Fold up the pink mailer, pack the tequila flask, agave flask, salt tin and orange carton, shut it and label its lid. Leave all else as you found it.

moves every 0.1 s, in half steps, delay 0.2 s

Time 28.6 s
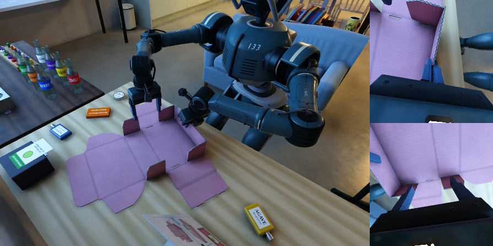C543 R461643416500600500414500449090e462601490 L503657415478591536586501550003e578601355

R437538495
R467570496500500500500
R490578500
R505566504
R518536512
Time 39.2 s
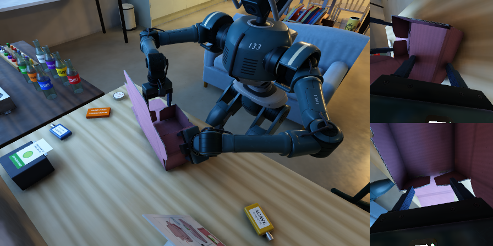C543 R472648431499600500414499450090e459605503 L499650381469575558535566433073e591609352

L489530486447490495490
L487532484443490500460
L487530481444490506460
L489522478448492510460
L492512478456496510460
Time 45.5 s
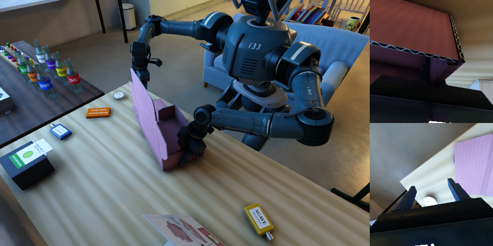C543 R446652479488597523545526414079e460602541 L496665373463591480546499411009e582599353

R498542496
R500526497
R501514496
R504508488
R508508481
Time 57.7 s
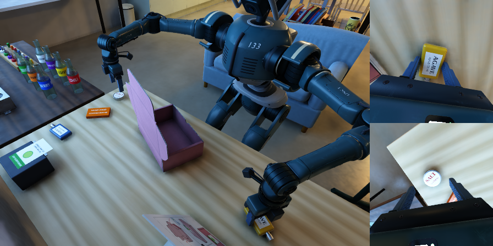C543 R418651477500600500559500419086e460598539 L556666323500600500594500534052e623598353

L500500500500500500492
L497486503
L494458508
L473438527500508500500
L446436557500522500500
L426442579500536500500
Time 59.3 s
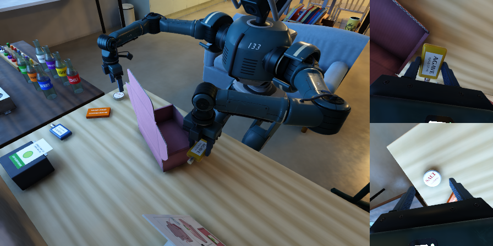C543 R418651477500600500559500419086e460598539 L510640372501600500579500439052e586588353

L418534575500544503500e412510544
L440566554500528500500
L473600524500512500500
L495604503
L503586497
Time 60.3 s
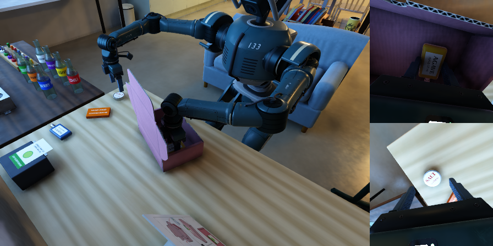C543 R418651477500600500559500419086e460598539 L490665391500600500547500412052e559599365

L501498498
L501494498
L500484500
L500448500
L500406497
L505386494
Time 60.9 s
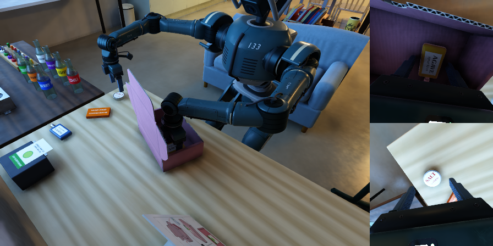C543 R418651477500600500559500419086e460598539 L490664391500600500547500412082e559599365

L517394485
L544434459500496500500
L570472436500494500500e580484459
L586494423501494498500e595494456
L588498424501494498500
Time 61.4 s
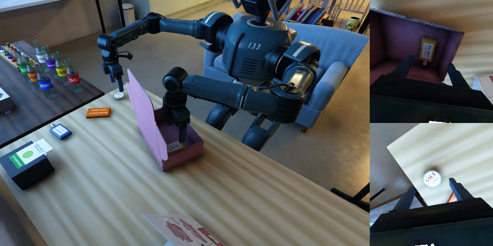C543 R418651477500600500559500419086e460598539 L494639386500600499548500412085e565587362

L590498424500492500500
L589496426500492500500
L592494425500492497500
L591494430500492497500
L591494430498490499500
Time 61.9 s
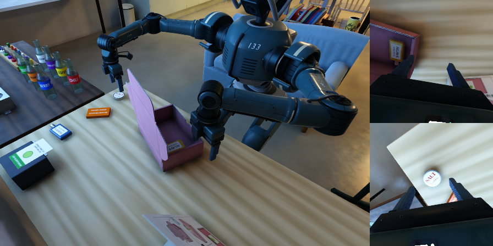C543 R418651477500600500559500419086e460598539 L518638366499600500554501416085e592588352

L584496435498488499500e583506503
L551498459e553500505
L517500485
hold
hold
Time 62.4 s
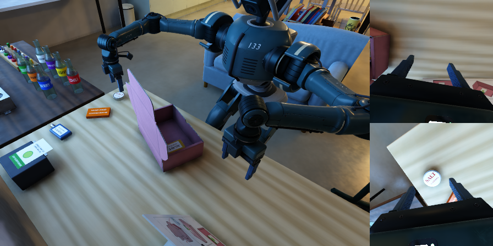C543 R418651477500600500559500419086e460598539 L540637349500600500561500420085e614590351

R497540495
R492576491e497520487
R494580495e497522487
R497554497e499514494
R500528500e502506501
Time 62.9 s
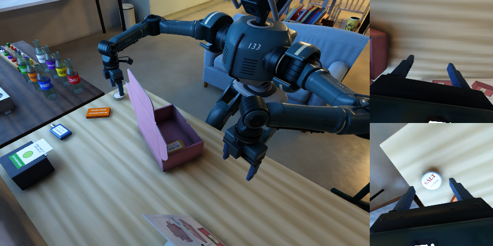C543 R417660476500600500559500419086e459601537 L540637349500600500561500421085e614590351

Re500504500
hold
hold
R500500500500500500466
hold
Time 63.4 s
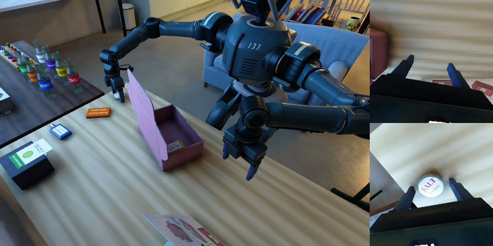C543 R417667476500600500559500419086e459603537 L540637349500600500561500421085e614590351

hold
hold
hold
hold
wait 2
R500494500
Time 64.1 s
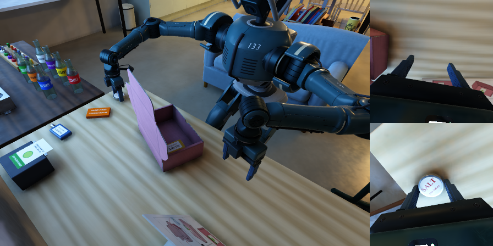C543 R417667476500600500559500419058e459603537 L540637349500600500561500421085e614590351

R505472497
R519448490500500500493
R551440472500502500504
R583446452
R597452438500502500500
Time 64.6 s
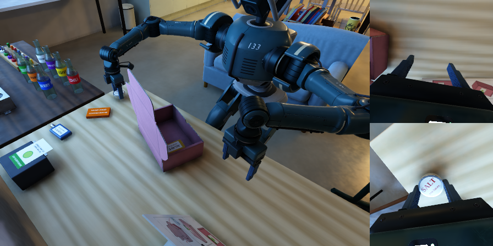C543 R420659474500600500558500419056e459600538 L539637349500600500561500421085e614590351

R602456428500504500500
R599460423498504499500
R594464417498504499500e492476437
R589468410500504500500
R586470405500506500500
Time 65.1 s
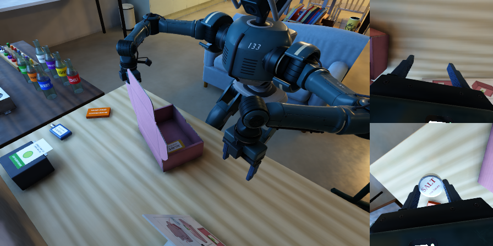C543 R446647456500600500556500417056e458595528 L540637349500600500561500421085e614590351

R582476399
R576480397498504499500
R573486392498506499500
R567490389499506502500
R565496385499504502500
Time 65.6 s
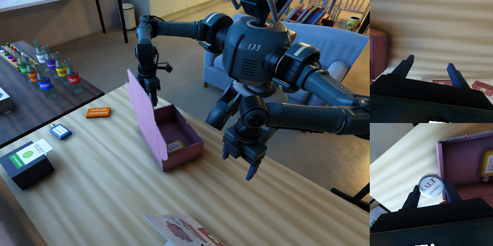C543 R466641432500600501553500415056e458592506 L539637349500600500561500421085e614590351

R561502384497504500500
R558514385497504500500
R553528391499504502500
R535564428
R515596466
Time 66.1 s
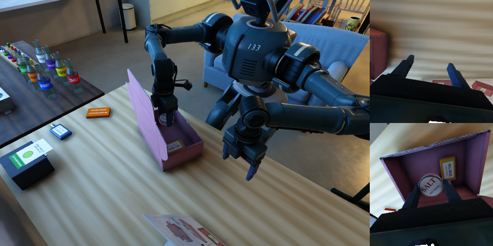C543 R485641398500600501548501412056e475592469 L540637349500600500561499421085e614590351

R500596490
R498570499
R500536500
hold
R499502502
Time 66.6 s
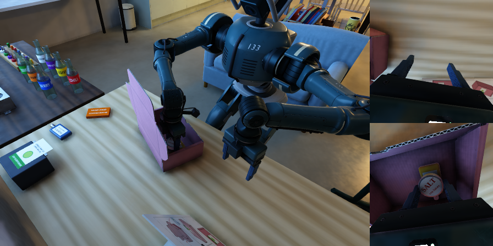C543 R489661391500600501547501412056e479601465 L539637349500600500561500420085e614590351

hold
R499502502500500500528
hold
R499500502
R500496500
R500484500
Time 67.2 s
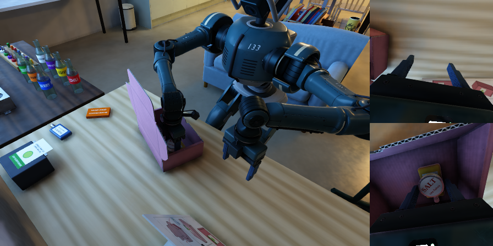C543 R489662391500600500547500412070e479602465 L540637349500600500561500421085e614590351

R500446497
R496406502
R488396521500498500500
R476414545
R461448574501496498500
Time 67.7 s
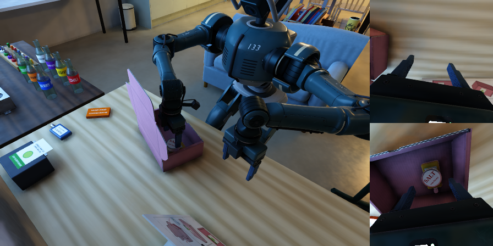C543 R488645393500600500548500412084e477594467 L540637349500600500561500421085e614590351

R449480595501494498500
R442496603501494498500e442490600
R442498605501494498500e450494606
R442498605500494500500
R440500606501494498500
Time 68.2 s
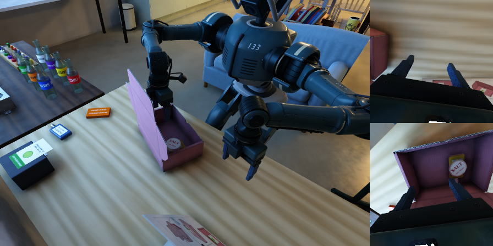C543 R476638414500600500552500414084e465590485 L539637349500600500561500420085e614590351

R441498604501494498500
R442498605503494500500
R441498604503494500500
R439498603
R441500604501494498500
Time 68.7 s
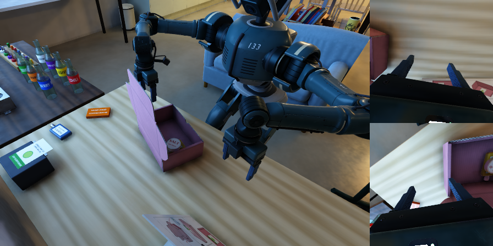C543 R460637443500600500557500418084e458591514 L540637349500600500561500421085e614590351

R441500604
R439502603502494501500
R444504594e522502575
R465504559
R489502520500500500500
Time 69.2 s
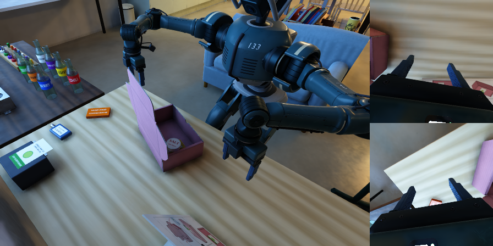C543 R444637471500600500561500421084e460594541 L540637349500600500561500421085e614590351

R499502502
hold
E498501
E482501
E454502
E428503
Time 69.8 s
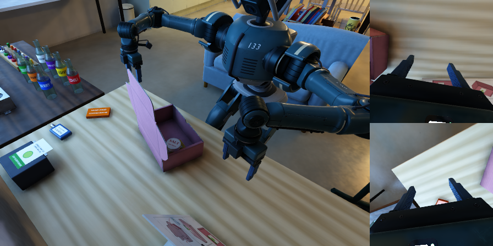C543 R441638476500600500561500421084e463594547 L540637349500600500561500421085e614590351

E418504
E432503
hold
hold
hold
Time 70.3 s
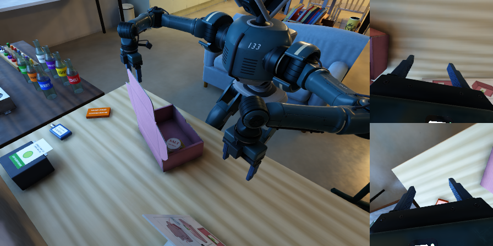C543 R441638476500600500561500421084e463594547 L540637349500600500561500421085e614590351

hold
hold
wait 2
B502498502
B512494508
B527488517
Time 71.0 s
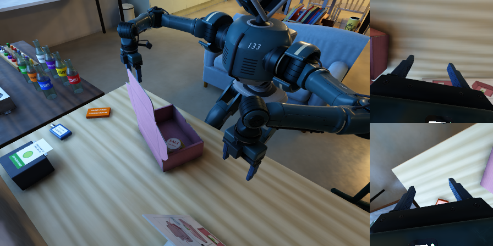C543 R441638476500600500561500421084e462594547 L540637349500600500561500421085e614590351

B541483525
B549479530
B550478531
B545480529
B535485523
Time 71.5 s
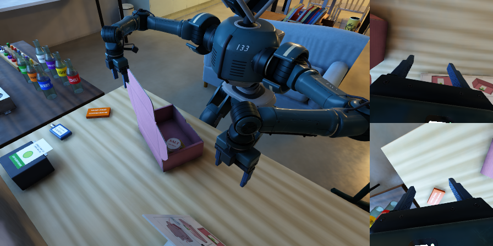C543 R422638459500600500567500426084e434594530 L531637341500600500567500426085e603590349

B522491514
hold
R502496501500500500500
hold
R500500500
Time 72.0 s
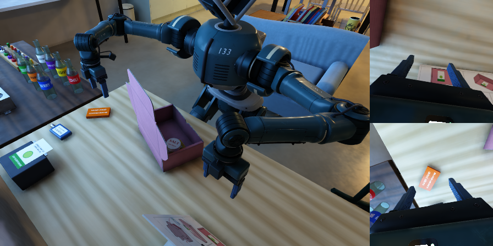C543 R409638446500600500571500430084e421594519 L525637334501600500571500430085e598590347

hold
hold
R488502497497526507500
R474508494493552515500
R462528491492562518500
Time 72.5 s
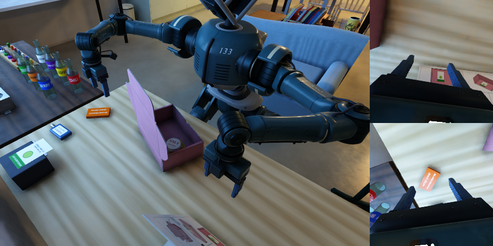C543 R410637447500600500571500430084e421593520 L525637335500600500571500430085e599590348

R459550488491564520500
R470558493492562518500
R485554500492556516500
R494532504495534511500
R499510502
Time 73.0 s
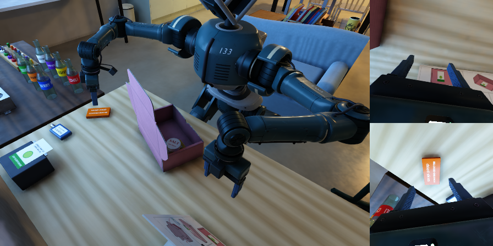C543 R401648445483598498519501402084e421597520 L525637335500600500571500430085e599590348

hold
hold
R495540496500498500500
R492576494500496500500
R495578497
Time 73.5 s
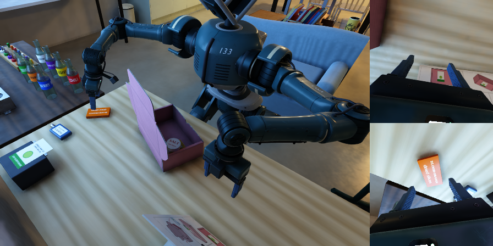C543 R401651445479598499509500400084e421598520 L525637335500600500571500430085e599590348

R500552500e500510500
R500526500
R498508499
hold
hold
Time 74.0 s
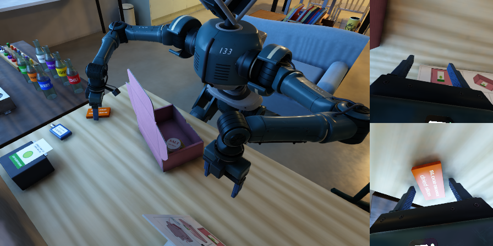C543 R400666444479598498511500401084e421602519 L525637335500600500571500430085e599590348

R502500501500500500468
hold
hold
hold
hold
